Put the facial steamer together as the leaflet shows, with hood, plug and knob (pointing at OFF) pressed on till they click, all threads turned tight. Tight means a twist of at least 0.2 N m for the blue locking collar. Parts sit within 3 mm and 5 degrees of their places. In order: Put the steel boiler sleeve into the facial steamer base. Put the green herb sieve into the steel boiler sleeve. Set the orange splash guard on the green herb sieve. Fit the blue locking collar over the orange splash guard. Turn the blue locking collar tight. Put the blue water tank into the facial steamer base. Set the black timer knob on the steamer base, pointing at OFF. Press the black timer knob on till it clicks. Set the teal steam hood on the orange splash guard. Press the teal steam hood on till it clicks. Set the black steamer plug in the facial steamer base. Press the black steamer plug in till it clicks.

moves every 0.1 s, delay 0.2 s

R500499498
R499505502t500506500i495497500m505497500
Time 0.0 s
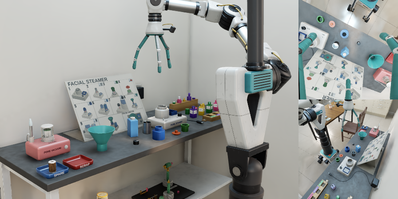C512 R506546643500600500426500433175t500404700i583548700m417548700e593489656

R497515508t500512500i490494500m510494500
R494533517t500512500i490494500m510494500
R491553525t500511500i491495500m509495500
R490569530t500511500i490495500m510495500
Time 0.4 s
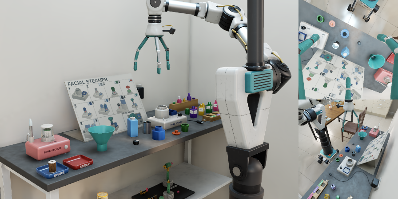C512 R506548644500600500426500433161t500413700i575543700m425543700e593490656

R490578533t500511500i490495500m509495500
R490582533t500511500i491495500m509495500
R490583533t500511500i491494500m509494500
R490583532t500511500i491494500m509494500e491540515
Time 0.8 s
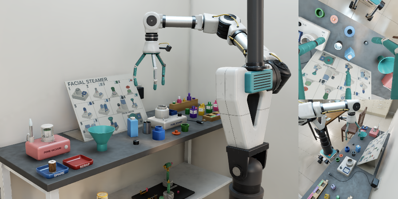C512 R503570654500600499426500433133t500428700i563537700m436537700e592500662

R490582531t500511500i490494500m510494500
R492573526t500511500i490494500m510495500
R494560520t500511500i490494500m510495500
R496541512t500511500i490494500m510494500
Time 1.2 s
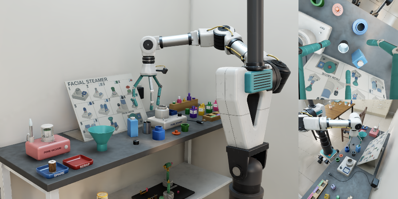C512 R500597665501600499426500433105t500442700i551530700m448530700e589512667

R498522506t500511500i490494500m510494500
Rt500506499i492496499m508495499
Rt500523495i471484493m528484493
Rt500501500i499499500m502499500
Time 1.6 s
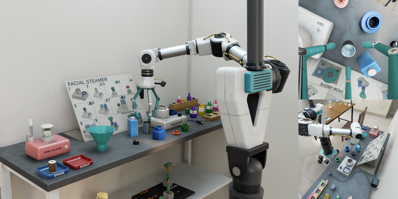C512 R498610669500600499426500433076t500457700i539522700m461523700e586521669

hold
Ri514508503
hold
hold
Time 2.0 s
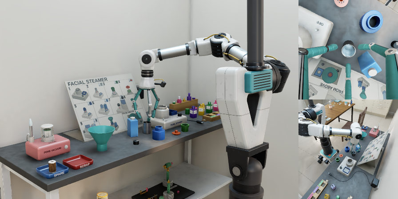C512 R498611670500600500426500433066t500460699i534519699m466519699e586521669

R500497497
hold
hold
hold
hold
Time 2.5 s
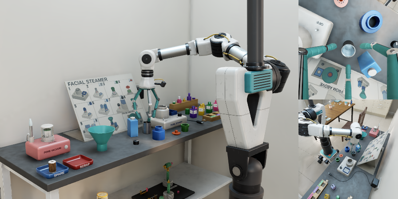C512 R498610669500600500426500433070t500459700i536521699m464521700e586521669

R500504499t500505500i496498500m504497500
R500509500501500500500
R500514500t500505500i496498500m504498500
R500516500t500505500i496498500m505498500
R500514499t500505500i496498500m505498500
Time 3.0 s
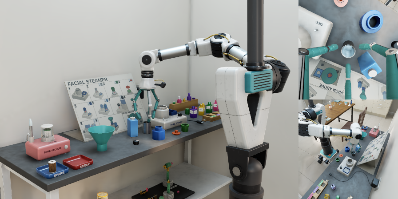C512 R498612669500600500426500433062t500463700i533519699m468518700e586521669

R500511499t500505500i496497500m504497500
Rt500505500i496497500m504497500
R500503498t500505500i496497500m504497500
R500500498t500505500i496498500m505498500
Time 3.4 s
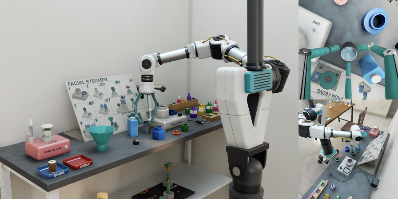C512 R498617670500600500426500433051t500469700i529516699m473516700e585524670

Rt500505500i496498500m505498500
Rt500505500i496498500m505498500
R500497499t500501500i496498500m500499500
R500489499t500506498i492496498m507495498
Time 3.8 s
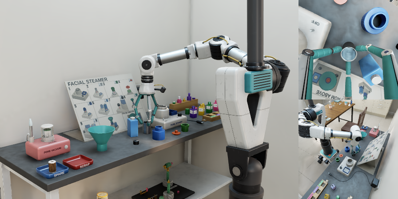C512 R498617670500600500426500433040t500475700i524514700m477513700e585524670

R501477500500499500500t500512496i485491495m516490494
R504459504500498500500
R508445510500496500500
R514438521500493500500t500512496i483491494m518490494
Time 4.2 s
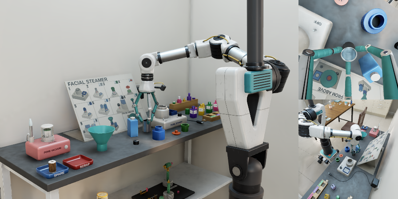C512 R498613670500600500426500433037t500477699i523513699m478513699e586523670

R520438531500490500500t500514496i481490494m520489494
R527446542500487500500t500515496i479488493m522488493
R532456549500484500500t500515496e526490504
R535471554500483500500e525495505
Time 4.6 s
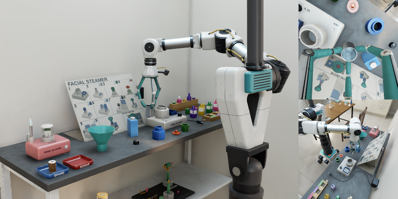C512 R504593679500600500433500426037t500477699i523513699m479513699e593515670

R535483554500482500500i478489493e522501506
R529496545501485500500e517508507
R521505533501489499500e512512506
R512507518e506510504
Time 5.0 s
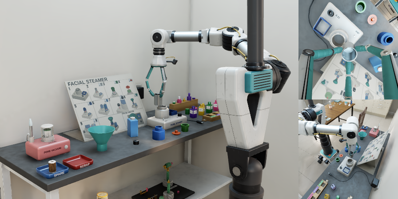C512 R514586694499600500447499416036t500477699i523513699m479513699e600514671

Re501506502
R502500501
R501499499
hold
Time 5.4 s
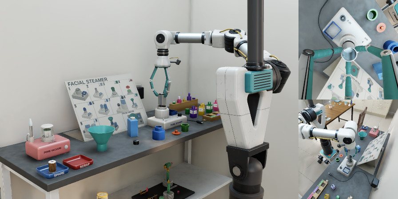C512 R518588701500600500453500412036t500477699i523513699m479513699e603516672

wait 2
R500500499500500501500
R500502499499499501500
R500503499498499501500
R500504499498500501500
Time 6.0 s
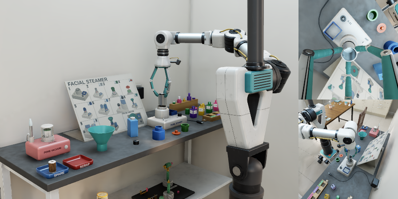C512 R518588701500600500453500412036t500477699i523513699m479513699e603516672

R500504499
R500505499
R500505499t500514496i477489492m522488492
R500505498
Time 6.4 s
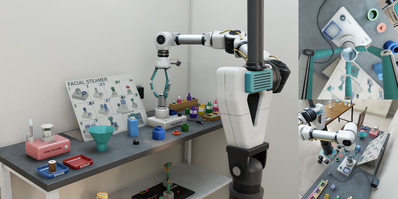C512 R518590702499600498453498412036t500477699i523513699m479513699e603518673

R500505498
R500506498
R500506498
R500506498
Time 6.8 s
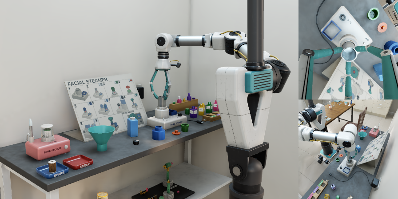C512 R518592702499600498453498412036t500477699i523513699m479513699e603519673

R500506499
R500505499
R500505499
R500505498
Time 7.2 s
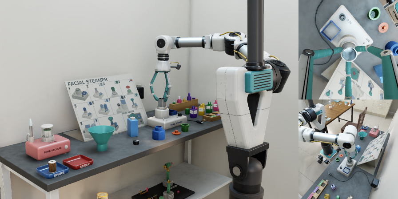C512 R518594701499600498453498412036t500477699i523513699m479513699e604520673

R500506498
R500506498
R500506498
R500505498
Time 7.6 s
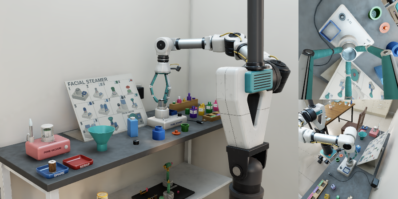C512 R518596702499600498453498412036t500477699i523513699m479513699e604521674

R500505498
R500505499
R500506499
R500505498
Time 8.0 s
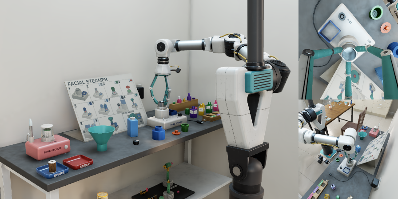C512 R518599701499600498453498412036t500477699i523513699m479513699e604522674

R500503498
R500501498
hold
hold
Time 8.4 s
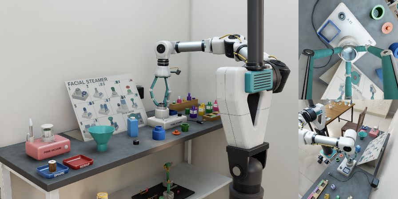C512 R518601702499600498453498412036t500477699i523513699m479513699e604523674

Rt500507499i488495497m512494497
R500500498500501500500t500499500i500500501m500500501
Ri501500500m499500500
Rt500499500i501501500m499501500
Rt500498499i501501499m499501499
R500498498t500497500i502501500m498501500
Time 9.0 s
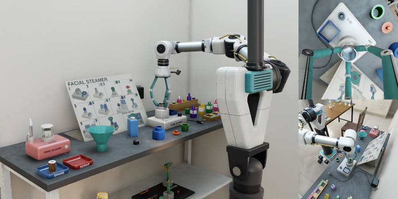C512 R518601701499600498452498412040t500475699i524514700m477513700e604523674

R500491498t500491500i508504500m493504500
R502485497500499500500t500486501i512507500m488507500
R509480491500497500500t500488501i509505500
R520480482501493500500t500493501e523488500
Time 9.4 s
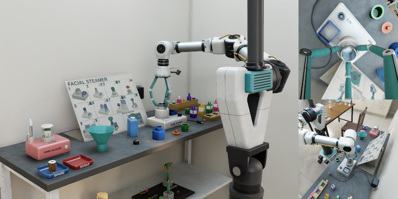C512 R518600701499600498452498412052t500469699i529517699m472516700e604523674

R535487470501487500500i501501500
R548496461501483500500t500499500
R554510455501480500500
R554523455501480499500
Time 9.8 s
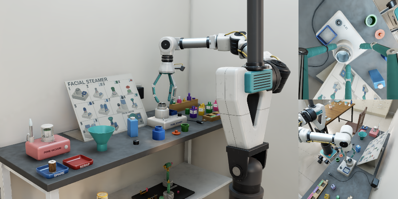C512 R525595696499600499460499408070t500459700i536521699m464521699e610519674

R547537460501483499500
R537547467500486499500e535518501
R525547477500491499500
R514540486
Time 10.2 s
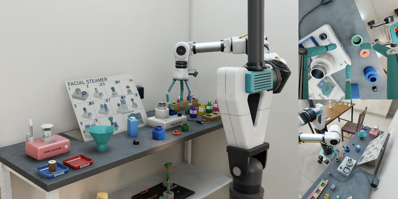C512 R541603683499600501480501402070t500459700i536521699m464521699e629521675

R506525492
R502513496499499500500
hold
hold
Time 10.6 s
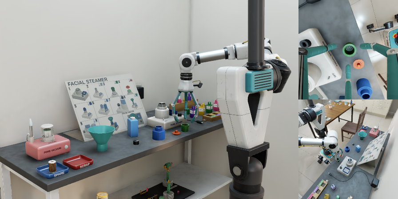C512 R546616678500600500486500401070t500459700i536521699m464521699e634526675

hold
R500504498t500503500i498499500m502499500
R500508498501500499500t500505500i496497500m504498500
R500512498t500505500
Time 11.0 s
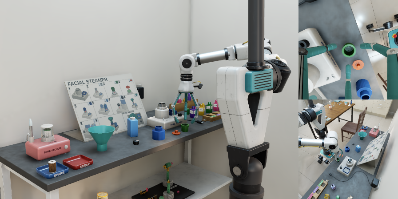C512 R546616678499600500486500401070t500459700i536521699m464521699e634526675

R499514498t500505500i496498500m504497500
R500512499t500505500i496498500m504497500
R500509499t500505500i496498500m504497500
R500505499t500505500i496498500m504498500
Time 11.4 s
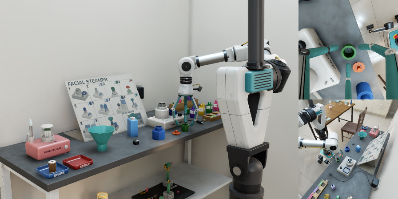C512 R546621678500600500486500401057t500466700i531518699m469517699e632528676

Rt500505500i496498500m504498500
Rt500506500i496498500m504498500
Rt500505500i496497500m504498500
Rt500505500i496497500m504498500
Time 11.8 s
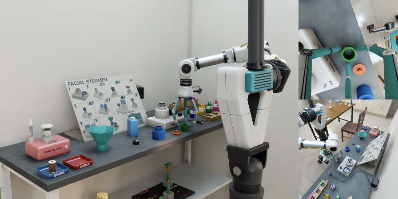C512 R546623678500600500486500401045t500473700i526515699m474515699e632529676

Rt500505500i496498500m504498500
Rt500501500i499500500m501500500
R500497498t500506498i492495498m508495498
R500488499t500512496i484490495m516490495
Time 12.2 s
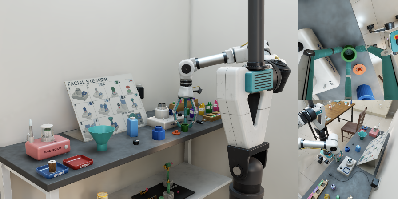C512 R546623678500600500486500401039t500477700i524514700m477514700e632529676

R498475500500499500500t500517494i478487492m522487492
R494456503500496500500
R489441507500492500500e496480496
R480433514500486500500e486476496
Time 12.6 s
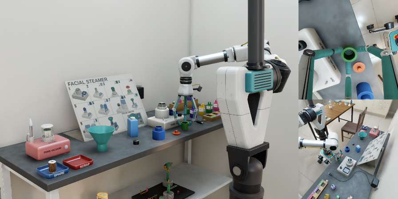C512 R546618678500600500487500401036t500479699i522514699m478513699e633528676

R471433521500480500500t500515496i480487493
R462441528500474500500
R455452533500469500500
R450466537500466500500
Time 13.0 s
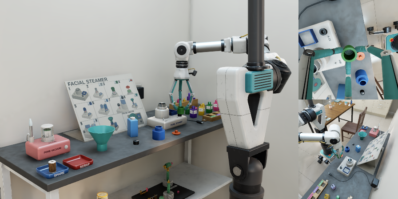C512 R539598684500600500503500400036t500479699i522514699m478513699e629521674

R449480538501465500500
R457494532501470500500
R467504524501477500500
R481506514501486500500
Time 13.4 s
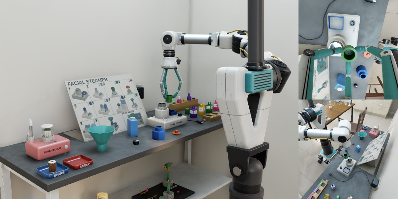C512 R522588697500600499542499409036t500478699i522513699m478513699e608518674

hold
R497501501501497501500
R500499499
hold
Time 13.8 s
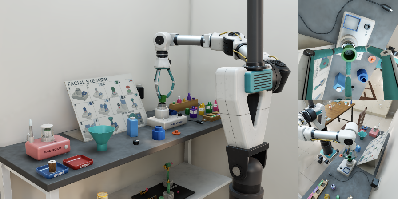C512 R517590701501600500553499415036t500478699i522513699m478513699e602520673

hold
Rm522489493
R500500499
R500501499
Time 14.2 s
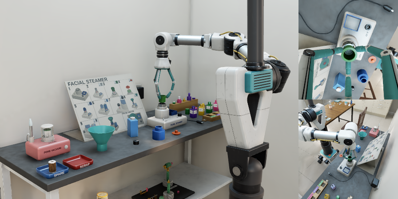C512 R517590701500600500553500415036t500479699i522513699m478513699e603520673

R500503499500500499500
R500503499499500499500
R500504499
R500505499
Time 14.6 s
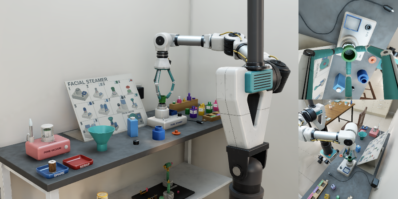C512 R517591701501600500553500415036t500479699i523513699m478514699e602520673

R500506499
R500506499t500514496i478487492m521487492
R500506498
R500505498
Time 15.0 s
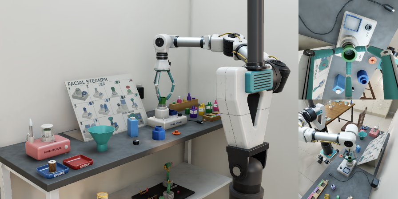C512 R517593702501600499553499415036t500479699i523513699m478514699e602521674

R500505498
R500505499
R500506499
R500506499
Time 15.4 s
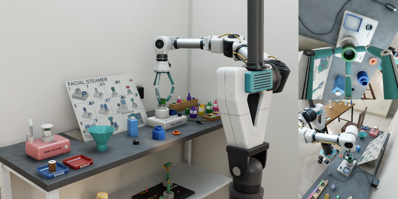C512 R517595701501600499553499415036t500478699i522513699m478513699e602522674

R500506498
R500506498e500501500
hold
hold
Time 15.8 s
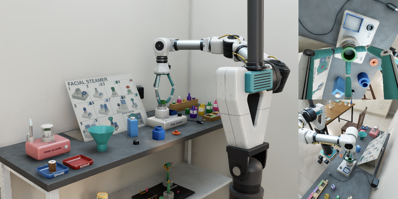C512 R517597702501600499553499415036t500478699i522513699m478513699e602523674

hold
hold
R500499498500501500500t500511497i484490495m516492495
Rt500504499i494497498m506497498
Rt500499500i501500500m499500500
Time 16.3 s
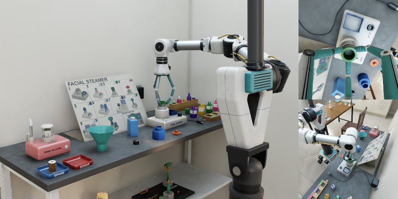C512 R517598702501600499553499415036t500478699i522513699m478513699e602523674

Rt500499500i501501500m499500500
Rt500498500i501501500m499501500
R500498499t500498500i502501500m498501500
R500492499t500493500i505502500m495503500
R501485497500499500500t500488500i509505500m491505500
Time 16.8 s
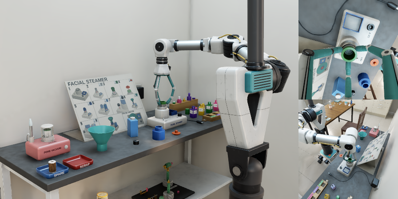C512 R517598701501600499553499415040t500476699i524514699m476514699e602523674

R504477489500494500500t500485500i511506500m489506500
R509475478501487500500i507504500m493504500
R516480461501476501500m496502500
R522489447500467501500
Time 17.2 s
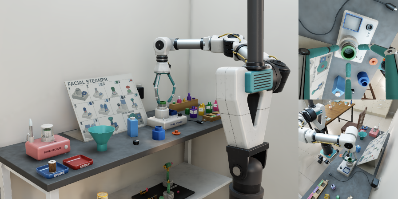C512 R518595701501600499554499416062t500464699i533519699m468519699e602521674

R526502439500461500500
R527515437500459500500
R526529439500460500500
R524542444500463500500e524517505
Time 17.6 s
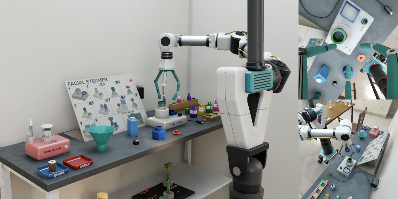C512 R523591687500600500577500436070t500459699i536521699m464521699e612519674

R520554453499470500500e515521505
R515561464499477500500e508524505
R509557476499486500500
R505547486500492500500
